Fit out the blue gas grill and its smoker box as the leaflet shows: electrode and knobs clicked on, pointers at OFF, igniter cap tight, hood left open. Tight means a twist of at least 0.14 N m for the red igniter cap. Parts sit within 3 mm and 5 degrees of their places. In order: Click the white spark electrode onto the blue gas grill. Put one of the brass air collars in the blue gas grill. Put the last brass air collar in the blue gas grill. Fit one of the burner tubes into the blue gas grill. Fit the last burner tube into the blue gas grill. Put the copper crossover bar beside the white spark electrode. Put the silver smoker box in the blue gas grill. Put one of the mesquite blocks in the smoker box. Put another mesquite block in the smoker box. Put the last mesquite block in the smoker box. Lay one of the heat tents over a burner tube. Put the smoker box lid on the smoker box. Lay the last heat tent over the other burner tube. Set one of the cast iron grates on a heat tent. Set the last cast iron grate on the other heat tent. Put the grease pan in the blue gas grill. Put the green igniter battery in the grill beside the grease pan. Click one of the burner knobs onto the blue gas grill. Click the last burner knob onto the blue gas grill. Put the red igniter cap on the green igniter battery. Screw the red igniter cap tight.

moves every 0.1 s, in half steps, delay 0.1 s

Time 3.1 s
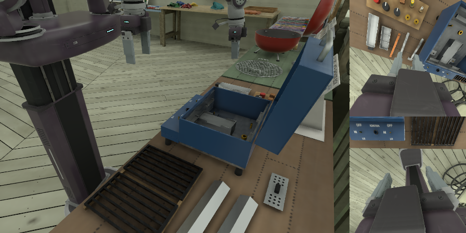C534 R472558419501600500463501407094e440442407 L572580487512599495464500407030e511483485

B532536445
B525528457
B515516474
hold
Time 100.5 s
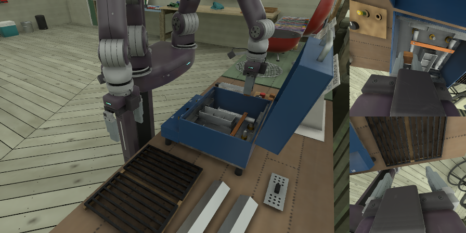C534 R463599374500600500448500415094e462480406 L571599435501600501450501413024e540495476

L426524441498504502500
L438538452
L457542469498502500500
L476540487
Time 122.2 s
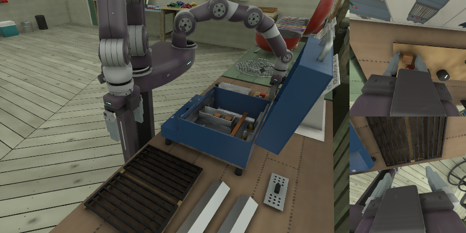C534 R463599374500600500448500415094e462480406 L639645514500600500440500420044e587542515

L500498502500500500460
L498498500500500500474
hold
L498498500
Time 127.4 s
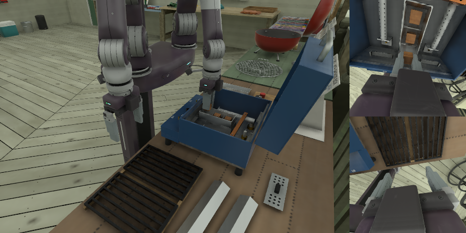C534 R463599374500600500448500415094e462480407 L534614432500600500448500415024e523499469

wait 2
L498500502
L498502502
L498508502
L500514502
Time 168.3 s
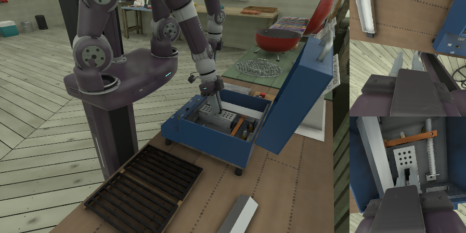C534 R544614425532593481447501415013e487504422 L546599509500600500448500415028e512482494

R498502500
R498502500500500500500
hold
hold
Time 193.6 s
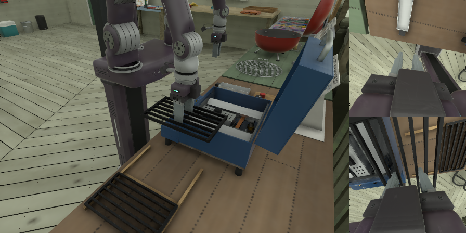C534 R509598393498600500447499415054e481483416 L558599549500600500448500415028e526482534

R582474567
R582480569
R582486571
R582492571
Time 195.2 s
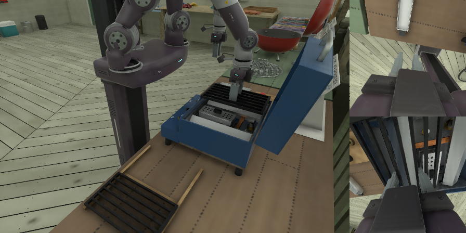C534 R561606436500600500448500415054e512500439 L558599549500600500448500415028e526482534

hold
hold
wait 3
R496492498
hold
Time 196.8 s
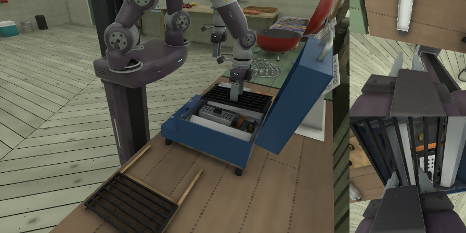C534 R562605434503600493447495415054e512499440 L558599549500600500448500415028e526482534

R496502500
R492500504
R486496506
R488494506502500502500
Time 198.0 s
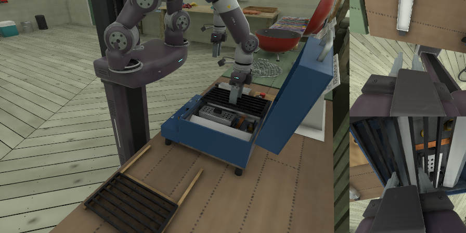C534 R562609436498600496448496415054e514503440 L558599549500600500448500415028e526482534

R500498500506500494500
R500498500
R498500498
R498500498
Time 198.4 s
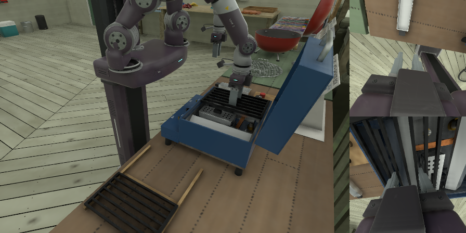C534 R562610436500600500448500415054e514503439 L558599549500600500448500415028e526482534

R498500496
hold
hold
R498494498
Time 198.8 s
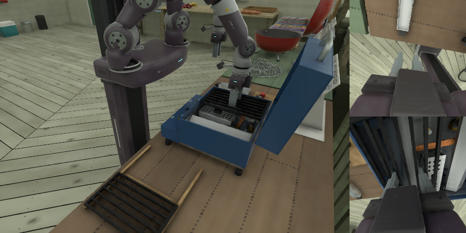C534 R562612435500600500448500415054e515504439 L558599549500600500448500415028e526482534

hold
hold
R498498498500500500510
R498498498500500500507
hold
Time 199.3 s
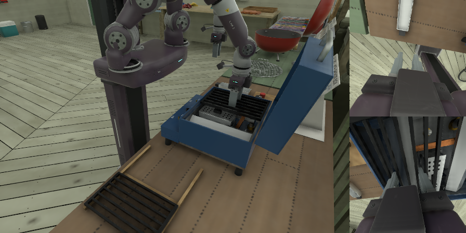C534 R562612435500600500448501415063e515504438 L558599549500600500448500415028e526482534

hold
hold
hold
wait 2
R498490500
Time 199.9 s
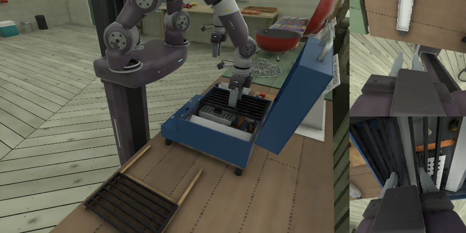C534 R562612435500600500448500415061e515504438 L558599549500600500448500415028e526482534

R498480500
R496472500
R494464496
R475450481
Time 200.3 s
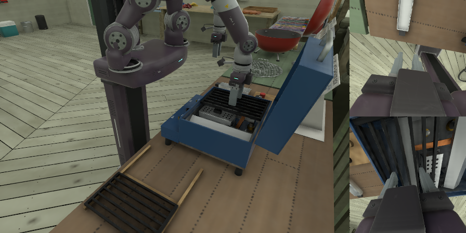C534 R562607435500600500448500415061e513502439 L558599549500600500448500415028e526482534

R453440462
R432458444
R420484429
R419498423
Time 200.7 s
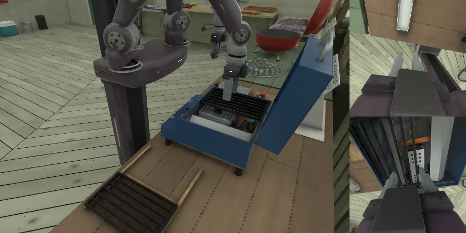C534 R551598426501600500448501415061e505492435 L558599549500600500448500415028e526482534

R419502421
R419504421
R417506423
R417508423
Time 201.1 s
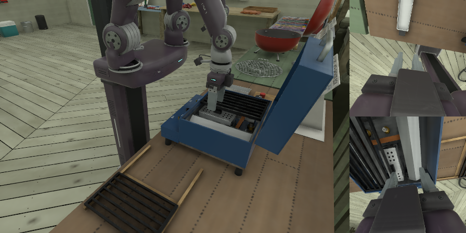C534 R534599409501600501448501415061e496488426 L558599549500600500448500415028e526482534

R417510421498500500500
R419516421
R419520423
R419522423
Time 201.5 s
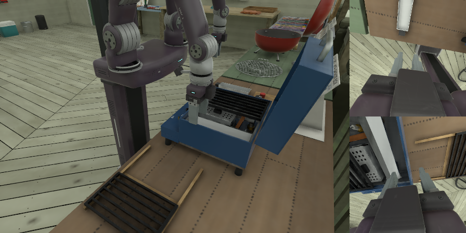C534 R517602392501600501448501415061e488487417 L558599549500600500448500415028e526482534

R419524423
R420528425
R422530425
R422534425
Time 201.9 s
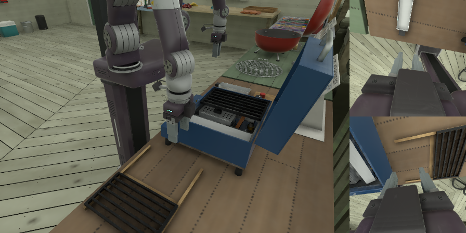C534 R500608376501600501448501415061e481490405 L558599549500600500448500415028e526482534

R422538425
R424542427
R424544429
R424546429
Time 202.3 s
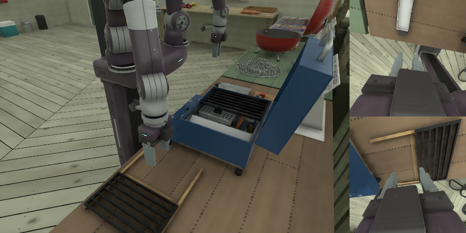C534 R483617358501600501448501415061e471499389 L558599549500600500448500415028e526482534

R426546429
R432550434
R440552440
R457552459
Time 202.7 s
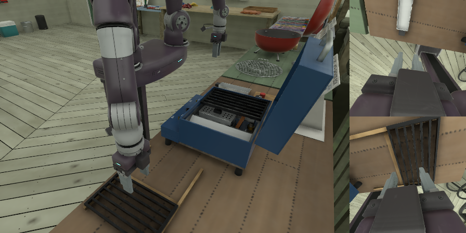C534 R470626345500600501448501415061e465508380 L558599549500600500448500415028e526482534

R477548477
R492538492
R498526500
hold
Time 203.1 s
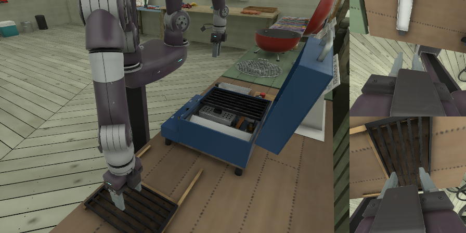C534 R466636341500600500448500415061e461518374 L558599549500600500448500415028e526482534

hold
hold
R500500502
hold
hold
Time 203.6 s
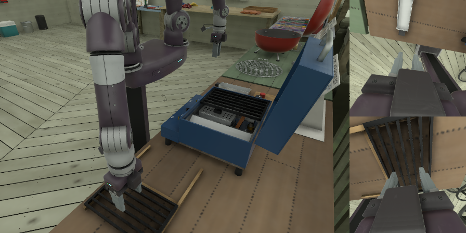C534 R466637341500600500448500415061e462519374 L558599549500600500448500415028e526482534

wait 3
R500498502
hold
hold
R500512504
R498526504500502500500
R498534502
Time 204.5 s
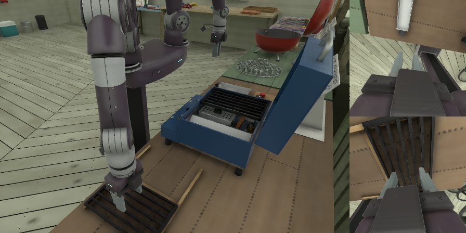C534 R466639341500600500448500415061e462520373 L558599549500600500448500415028e526482534

R498536502
R500530502
R500520502
R500510502
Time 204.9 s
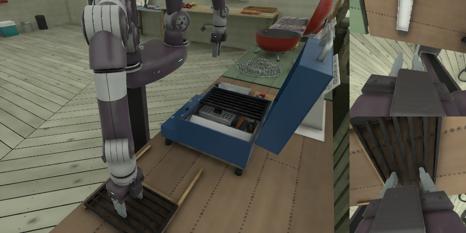C534 R466646341500600500447500415061e462526371 L558599549500600500448500415028e526482534

hold
hold
R500498502500500500460
R500498502500500500460e498498490
R500498502500500500460e500496492 Le498500500
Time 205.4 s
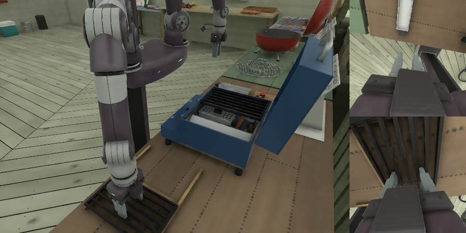C534 R466647341500600500447500415053e462527371 L558599549500600500448500415028e526482534

R500498502500500500490
R500498502500500500490
R500498502500500500490
hold
hold
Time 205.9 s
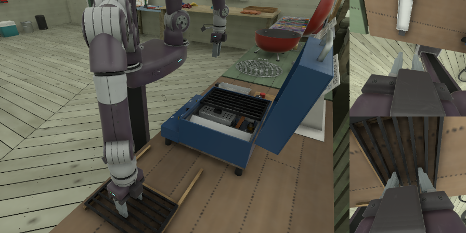C534 R466647341500600500447500415054e462527370 L558599549500600500448500415028e526482534

hold
hold
R498478500 Le490508496
R502458504
R519436519
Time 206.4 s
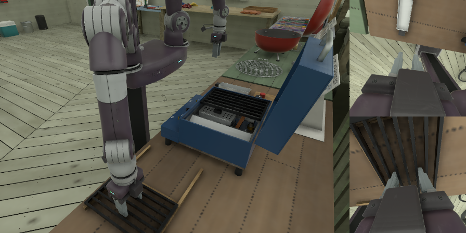C534 R465645341500600500447500415054e462526370 L558599549500600500448500415028e525483534

R539426539
R550418554500500498500
R556418558
R560424558
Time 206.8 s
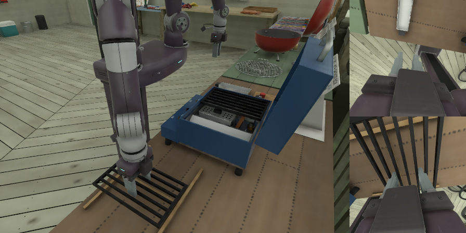C534 R474630350501600499447500415054e466512378 L558599549500600500448500415028e524483533

R562430558500498500500
R564434558
R568436560
R572438560502500500500
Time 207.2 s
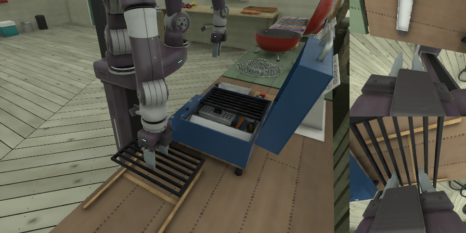C534 R488617363500600499447499415054e474499390 L558599549500600500448500415028e524483533

R572440560
R574444561
R574450561500498500500
R578454561
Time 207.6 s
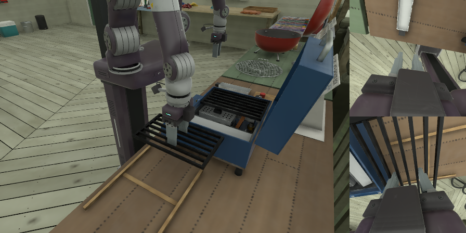C534 R503606376500600500447500415054e481491403 L558599549500600500448500415028e524483533

R580456563
R580458563
R580460563
R580462563
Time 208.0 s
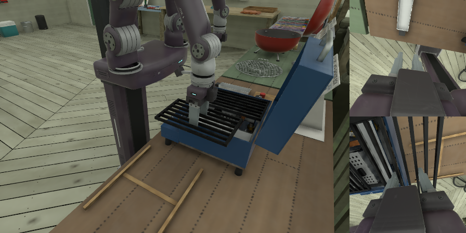C534 R520599389499600500447499415054e487487414 L558599549500600500448500415028e524483533

R580468561500498498500
R574496553
R565526540
R543540525
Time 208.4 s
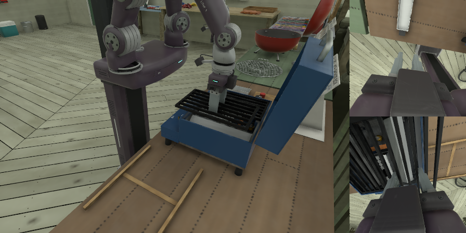C534 R537597401499600500447499415054e494488421 L558599549500600500448500415028e524483533

R524536513
R508526504
R502516502
hold
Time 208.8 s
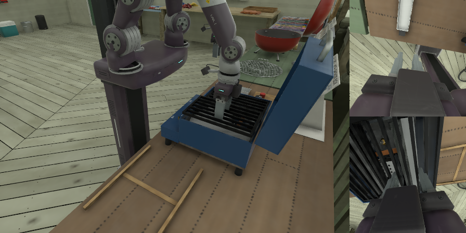C534 R542605404500600500448500415054e501494421 L558599549500600500448500415028e524483533

R498496500
hold
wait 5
R496492500
hold
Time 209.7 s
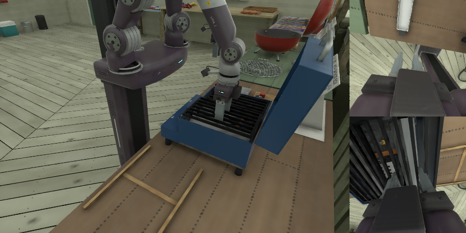C534 R542606404500600500448500415054e502495421 L558599549500600500448500415028e524483533

hold
hold
R500492500500500494500
R502490500500500490500
R502488498500500488500
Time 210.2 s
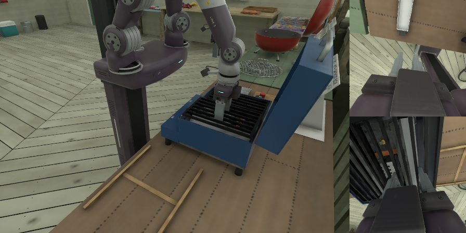C534 R542606404501600500448501415054e502495421 L558599549500600500448500415028e524483533

R502490498502500490500
R500496500502500494500
R498500500
R498502500
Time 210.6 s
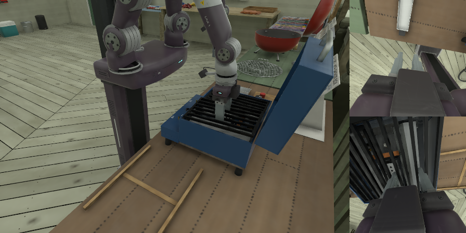C534 R543606403508600501448506415054e500494420 L558599549500600500448500415028e524483533

R496502502
R492498504
R488494508
R490496506502500502500
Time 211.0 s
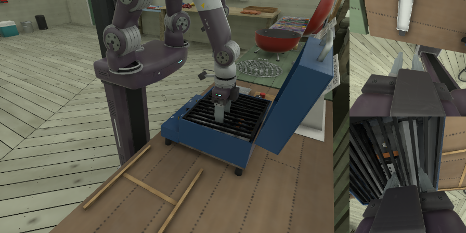C534 R542608404508600501448505415054e501494420 L558599549500600500448500415028e524483533

R494500504502500504500
R496502502504500506500
R496502502504500506500
R494498494504500504500
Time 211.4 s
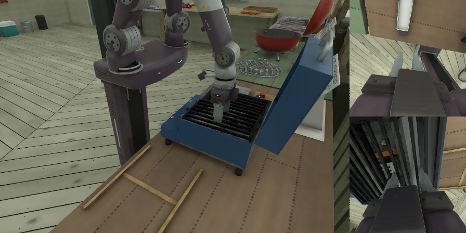C534 R542609404505600503448505415054e501495420 L559599549500600500448500415028e524483533

R494496488
R496494490498500500500
R498496492494500502500
R498498492492500504500
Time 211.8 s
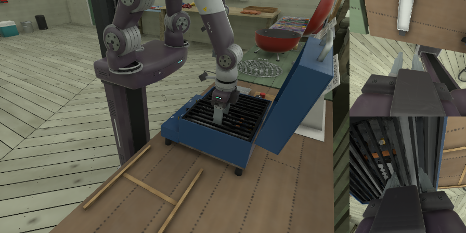C534 R541610404503600504448505415054e502497418 L558599549500600500448500415028e524483533

R498498494494500502500
R496500496496500502500
R496500498
R496502498
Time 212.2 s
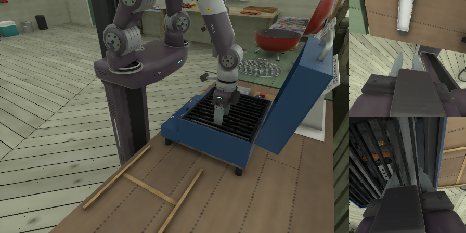C534 R541611403501600500447501415054e504498420 L558599549500600500448500415028e524483533

R498502500
hold
hold
hold
